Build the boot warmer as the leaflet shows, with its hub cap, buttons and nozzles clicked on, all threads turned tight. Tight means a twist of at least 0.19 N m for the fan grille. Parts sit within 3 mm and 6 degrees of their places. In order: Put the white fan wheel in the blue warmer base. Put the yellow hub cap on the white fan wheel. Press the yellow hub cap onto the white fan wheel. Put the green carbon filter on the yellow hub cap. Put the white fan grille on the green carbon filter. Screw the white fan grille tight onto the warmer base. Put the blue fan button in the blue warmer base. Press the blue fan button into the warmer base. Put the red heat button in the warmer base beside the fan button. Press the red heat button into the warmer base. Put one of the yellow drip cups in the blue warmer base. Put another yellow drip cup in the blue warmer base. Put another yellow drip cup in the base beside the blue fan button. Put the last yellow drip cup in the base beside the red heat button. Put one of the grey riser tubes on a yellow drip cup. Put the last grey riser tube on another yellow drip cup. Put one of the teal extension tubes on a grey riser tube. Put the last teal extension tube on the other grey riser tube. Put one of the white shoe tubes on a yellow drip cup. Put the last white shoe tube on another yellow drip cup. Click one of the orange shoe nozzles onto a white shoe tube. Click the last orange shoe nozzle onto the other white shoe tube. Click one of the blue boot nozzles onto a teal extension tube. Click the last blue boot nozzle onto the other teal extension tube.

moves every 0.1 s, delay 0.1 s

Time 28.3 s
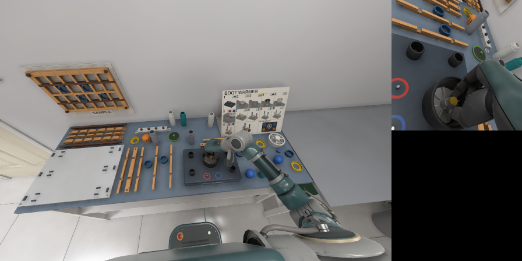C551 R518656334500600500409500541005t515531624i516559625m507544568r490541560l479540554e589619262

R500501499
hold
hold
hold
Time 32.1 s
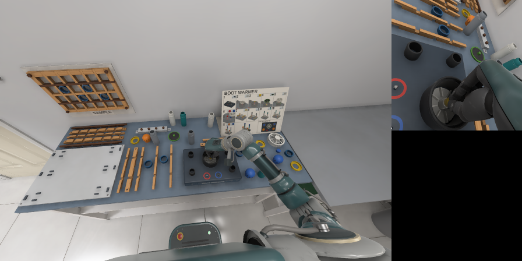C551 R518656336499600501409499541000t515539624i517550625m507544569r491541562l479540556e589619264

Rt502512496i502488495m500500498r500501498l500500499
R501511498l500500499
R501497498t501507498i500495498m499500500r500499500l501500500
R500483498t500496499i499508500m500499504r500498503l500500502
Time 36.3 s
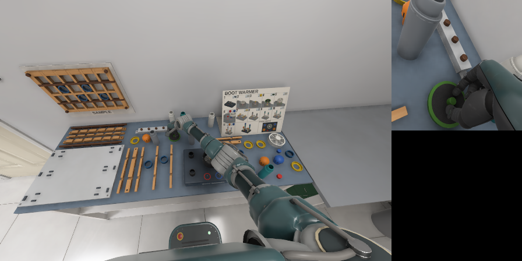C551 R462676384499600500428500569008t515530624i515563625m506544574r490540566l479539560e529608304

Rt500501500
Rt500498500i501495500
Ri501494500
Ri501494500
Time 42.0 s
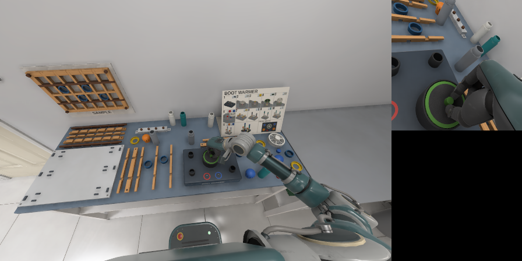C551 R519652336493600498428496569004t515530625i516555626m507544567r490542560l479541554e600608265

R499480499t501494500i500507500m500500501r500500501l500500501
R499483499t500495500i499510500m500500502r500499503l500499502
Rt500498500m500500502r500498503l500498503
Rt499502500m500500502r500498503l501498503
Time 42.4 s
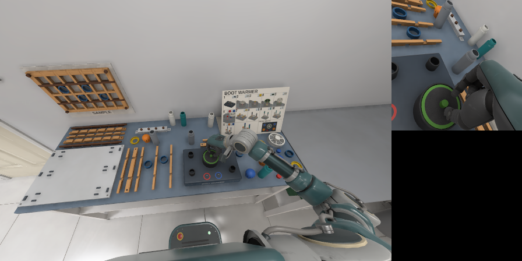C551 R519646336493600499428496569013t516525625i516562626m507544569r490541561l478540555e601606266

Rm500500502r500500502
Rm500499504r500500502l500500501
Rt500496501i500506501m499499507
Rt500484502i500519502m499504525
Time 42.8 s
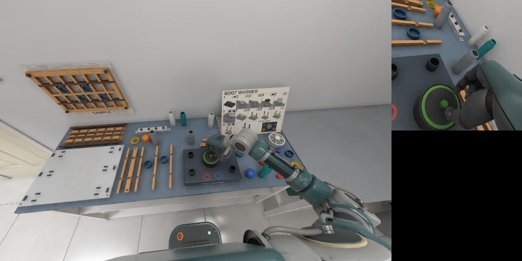C551 R519646336493600498428496569013t515527625i515566626m507544572r490540564l479538558e601606266

Rt500471501i503529500m498526544l500500501
Rt500468497i506529497m497548544r500500501
Rt501477496i506520496m501556525
Rt500489497i505510497m503536506
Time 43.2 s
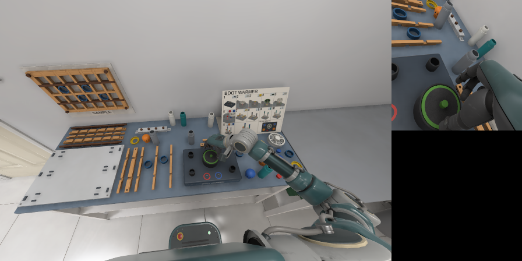C551 R519646336493600498428496569055t515504627i517591627m504557610r490540565l478539559e601606266

Rt500496499i503504499m502518500
hold
R502499500t500502500i501493501m500496500
R513497504500503499500t500508502i500486502m500488500
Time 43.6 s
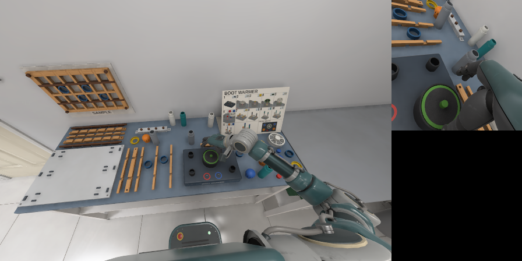C551 R519646336493600498428496569096t515488623i523606624m506605625r490540566l478539559e601606266

R528496509500506499500t500513501i500485501m500488500
R540498513500507499500t500514501i500488500m500488500
R546500515500508499500t500511500i500490500m500488500
R549503517500509499500t500510500i500489500m500488500
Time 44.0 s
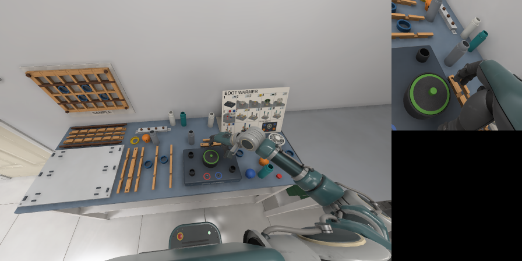C551 R529645339494600499433497574074t515501625i524589626m506592625r490540566l478539559e606601264

R550506517500510499500t500511500i500496500m500490500
R551507518500509499500t500509500i500496500m500495500
R551507517500509499500t500501500i500498500
R552506517500510499500t500504499i500493499m500496499r500501498l501501498
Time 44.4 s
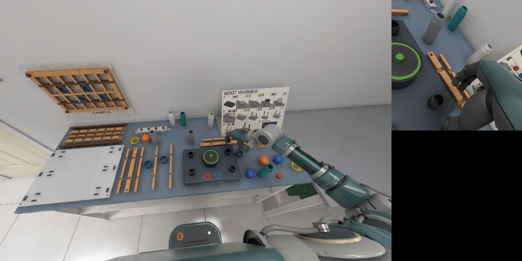C551 R550648347495600499443498582051t515514625i524580626m506579625r490540566l478539559e612594260

R552506517500510499500t500502500i500498500m500499500r500501500l501500500
R552506518500510498500t500504500i500498500m500498500
R551507518500509498500t500501500i500502500m500501500r500500501
R551506518500509498500
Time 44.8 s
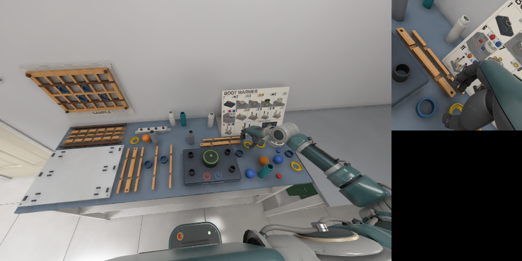C551 R569650353495600499453499588045t515516624i524576625m506577625r490541565l479539559e615589259

R551506517500509499500t500499500
R551506517500510499500
R551507517501510498500
R551507517501510498500
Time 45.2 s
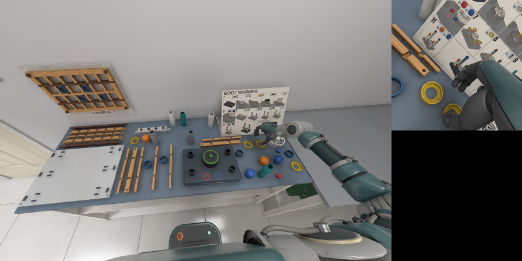C551 R593654362497600499467500594045t515517624i524577625m506577625r490541566l479539559e614589261

R551506517500509498500
R551506517500509498500
R550506517500509498500
R543505514501508498500
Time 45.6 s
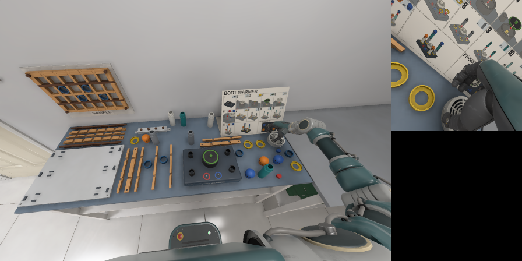C551 R614657370499600499479501598046t515516624i524577625m506577625r490541566l479539559e610592268

R534503512501507499500
R519502506
R506500501500502499500
hold
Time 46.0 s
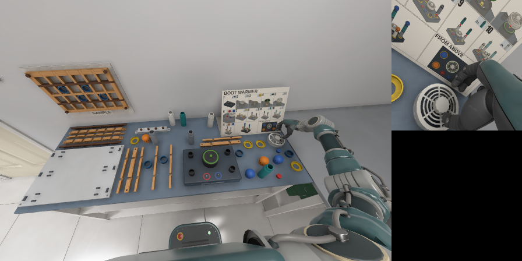C551 R629659375499600500489500599046t515516624i524577625m506577625r490541566l479539559e605593277

hold
hold
hold
R498498499
R497497499
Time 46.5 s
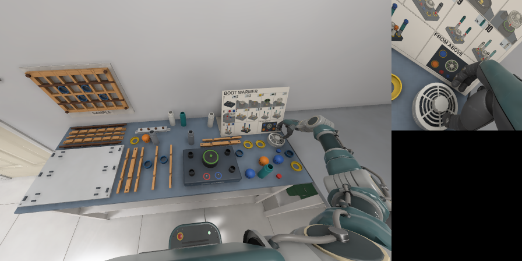C551 R629659375500600500489500599046t515516624i524577625m506577625r490541566l479539559e605593277

hold
hold
hold
R499510498
R499520498
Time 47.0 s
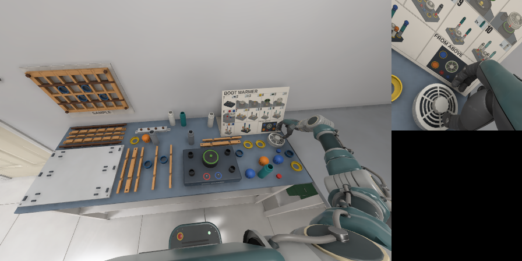C551 R629659375500600500489500599046t515516624i524577625m506577625r490541566l479539559e605593277

R498524498
R499520498
R499516498
R498511498
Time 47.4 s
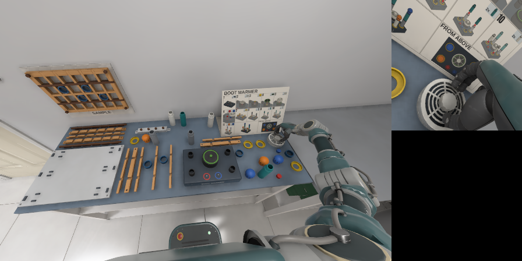C551 R629668375500600499489501599046t515516624i524577625m506577625r490541566l479539559e601597280

hold
hold
R499499498
hold
hold
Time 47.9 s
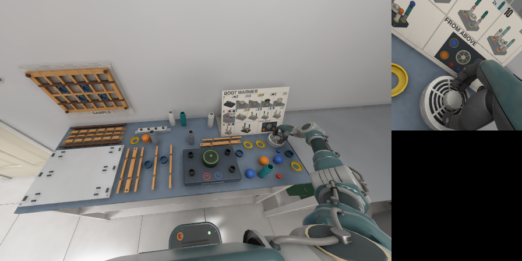C551 R629671375500600500489500599046t515516624i524577625m506577625r490541566l479539559e600598281

Rt500503500i500498500m500498500
Rt500505500i500495500m500496500
Rm500496500
Rt500505500i500496500m500496500
Rt500505500i500496500m500496500
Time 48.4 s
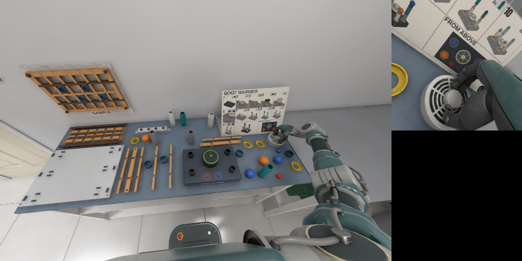C551 R629671375500600499489501599039t515519625i524573625m506574625r490541566l479539559e600597282

Ri500496500m500496500
Rt500505500i500501500m501496500
Rt500506500i500501500m501501500
Rt500506500
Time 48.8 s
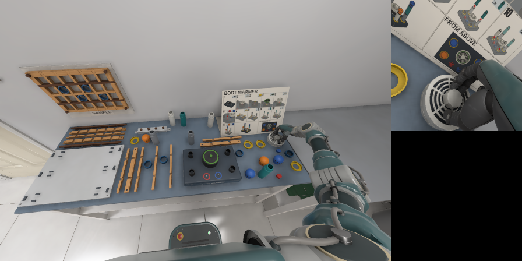C551 R629671375500600499489501599033t515522625i524571625m506570625r490541566l479539559e600597282

Rt499506500m500501500
Rt499507499
Rt499507499
Rt500506499
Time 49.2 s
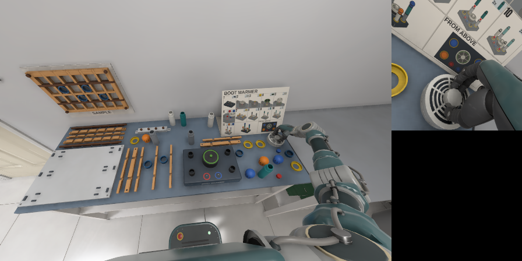C551 R629671375500600499489501599030t515527625i524572625m507572625r490541566l479539559e600597282

hold
Ri500497500m500497499
Rt501509497i499493499m500493498r500500498l500501498
Rt501516495i499490498m499491497r500500497
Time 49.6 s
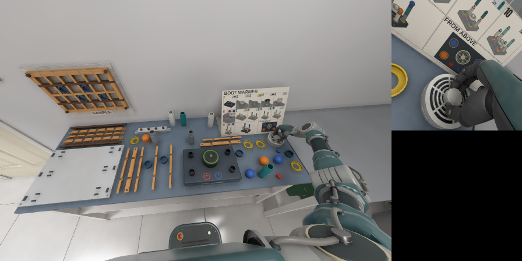C551 R629671375500600499489501599027t515530625i524573626m507572626r490541566l479539559e600597282

Rl501500497
R499498498t501516495m500492498r500500497l501500498
R499492498r500500497l501500498
R499486498r500500497l500500498
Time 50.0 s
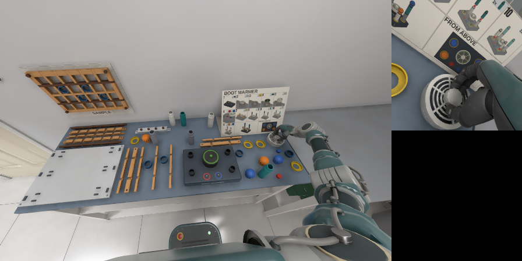C551 R629671375500600499489501599024t515531624i524571625m506570625r490541562l479539556e600597281

R499487498r500500497l500500498
R498493498
R498497499i499491498r500501497l500501498
hold
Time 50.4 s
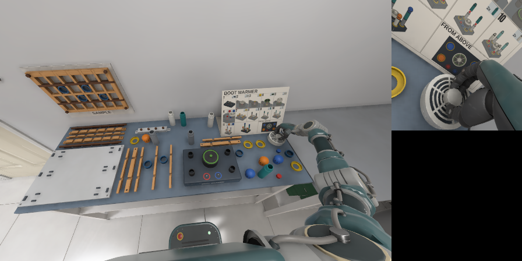C551 R629668375500600500489500599024t515531624i524571625m507570625r491540559l479540553e602597279

hold
R498494498r499501499l500501499e499495503
R498487498e499487503
R499479498e498480504
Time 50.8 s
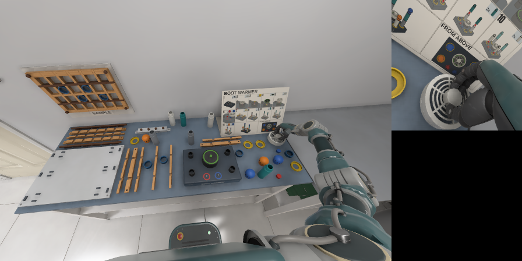C551 R629667375500600500489500599024t515531624i524571625m507570625r490542557l479541552e602597279

R498473498t502516495r500501499l500501499e499476503
R498469498e500474502
R499470498e500475502
R499473498e499476503
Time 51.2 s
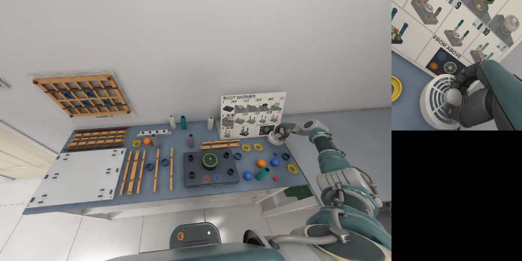C551 R629666375500600500489500599024t515531624i524571625m507570625r490543556l478542551e602596279

R499476498e498477504
R498477498e497477504
R498476498e497477504
R498477498e497477505
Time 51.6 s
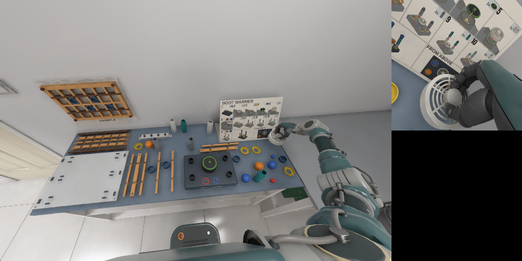C551 R629666375500600500489500599024t515531624i524571625m507570625r490543556l478542551e603597279

R499481498e495478507
R499488498e495486507
R498494499
hold
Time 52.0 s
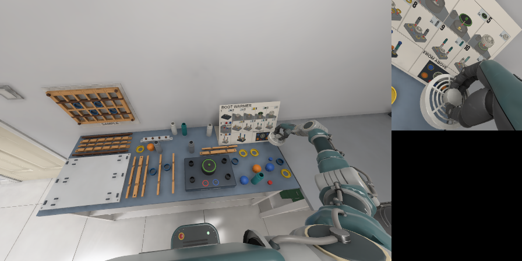C551 R629668375500600500489500599024t515531624i524571625m507570625r490543556l478542551e602596279

hold
hold
hold
R481498491500497500500
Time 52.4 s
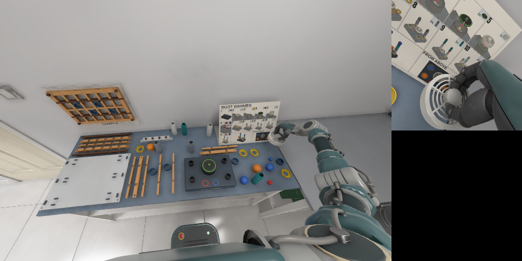C551 R629667375500600500489500599024t515531624i524571625m507570625r490543556l478542551e602596279

R462497485500493500500
R450497479500491500500
R447496479500491500500
R446497479500490500500
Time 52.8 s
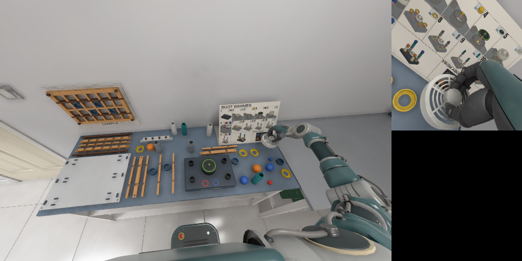C551 R617667371500600500482500598024t515531624i524571625m507570625r490543556l478542551e606597270

R446497480500490500500
R446498480500490501500e507496486
R446498479500491501500
R447498479500491500500
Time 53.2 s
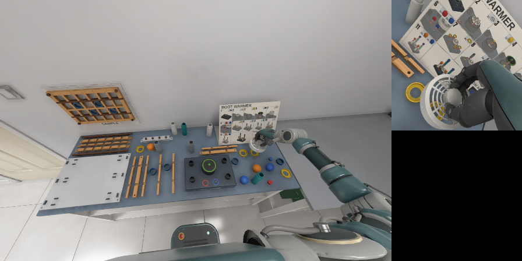C551 R595666363501600500468500595024t515531624i524571625m507570625r490543556l478542551e610596261

R447497479500490500500
R446497480500490501500
R446498480500490501500
R447498479500491500500
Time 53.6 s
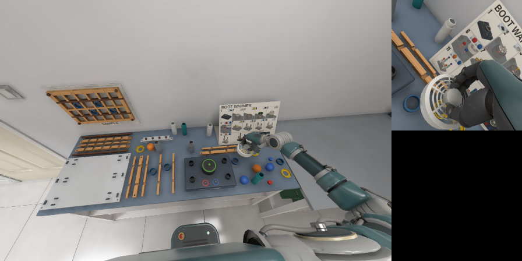C551 R574665354500600500456500590024t515531624i524571625m507570625r490543556l478542551e611596258

R447498479500491500500
R446498479499490500500
R446498480499490500500
R447497480500491500500
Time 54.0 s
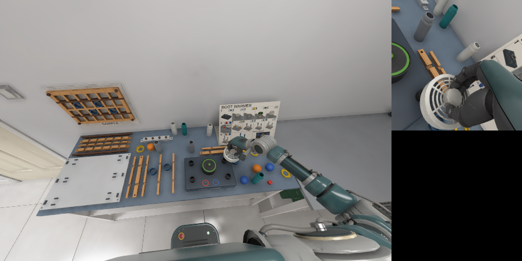C551 R550665345500600500443500582024t515531624i524571625m507570625r490543556l478542551e608601258

R447498480500491501500
R449500480500491501500
R452503482500491500500
R459505484500492500500
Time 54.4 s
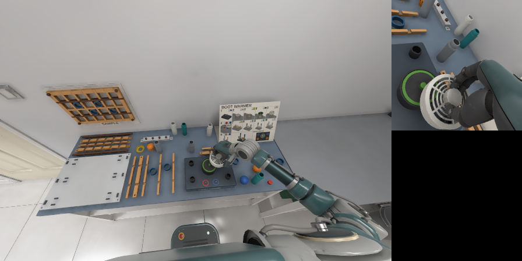C551 R529664337500600500433500574024t515531624i524571625m507570625r490543556l478542551e602608259

R468506487500494500500
R482504492
R493502496500499500500
hold
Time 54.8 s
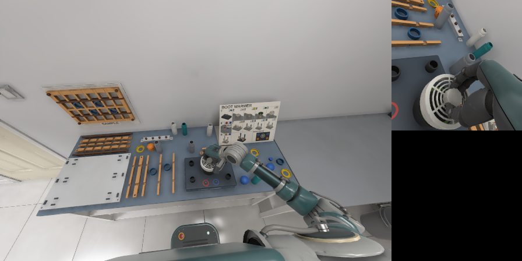C551 R519666333500600500428500569024t515531624i524571625m507570625r490543556l478542551e596614261

hold
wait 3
R500500500
hold
hold
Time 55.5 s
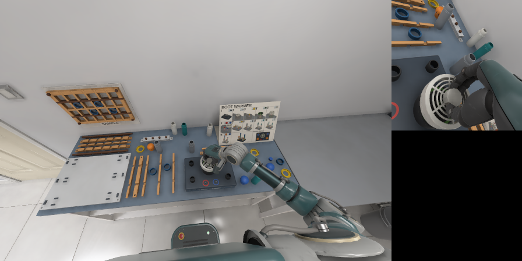C551 R518666333500600500428500569024t515531624i524571625m507570625r490543556l478542551e596614261

hold
R501507498
R503515497
R502516497
R500512498
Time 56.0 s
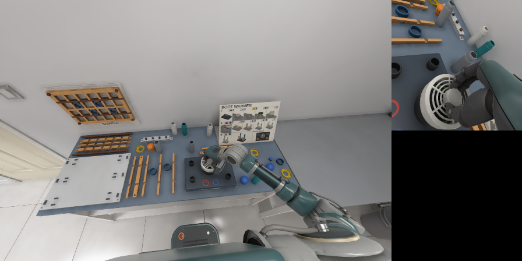C551 R519669333500600500428500569024t515531624i524571625m507570625r490543556l478542551e596614260

R498509499
R499508499
hold
hold
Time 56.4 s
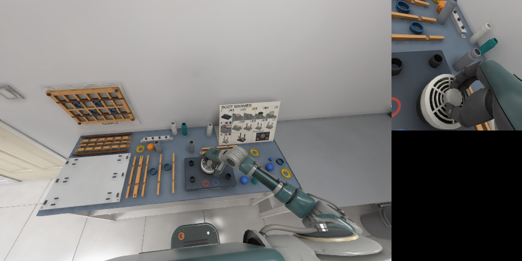C551 R519674333500600500428500569024t515531624i524571625m506570625r490543556l478542551e595615259

R499503497500520500500t501517494i498489497m500490497e485517480
R498503496500540500500t502520493i498488497m500489496
R497503496500550500500
R497502497500551500500
